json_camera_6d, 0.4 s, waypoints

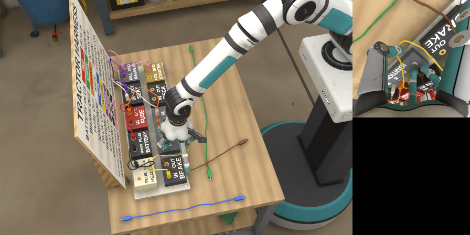R -1 87 1273, -4 55 84, -100 -1 -4, 56, tips 0 -38 147, 113 -37 129, 13 32 145, -15 31 145, -113 -36 129. Base. Camera 1171, -5 -55 -84
{"arm": {"position": [-0.001, 0.087, 1.273], "rotation": [0.010, 0.837, -0.547, -0.999, -0.012, -0.035], "gripper": 0.056, "thumb": [0.000, -0.038, 0.147], "index": [0.113, -0.037, 0.129], "middle": [0.013, 0.032, 0.145], "ring": [-0.015, 0.031, 0.145], "little": [-0.113, -0.036, 0.129]}, "base": [0.000, 0.000, 0.000]}

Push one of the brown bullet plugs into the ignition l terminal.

{"arm": {"position": [0.000, 0.076, 1.258], "rotation": [0.009, 0.837, -0.547, -0.999, -0.013, -0.035], "gripper": 0.060, "thumb": [0.000, -0.038, 0.147], "index": [0.113, -0.036, 0.129], "middle": [0.022, 0.031, 0.147], "ring": [-0.022, 0.031, 0.146], "little": [-0.113, -0.036, 0.129]}, "base": [0.000, 0.000, 0.000]}
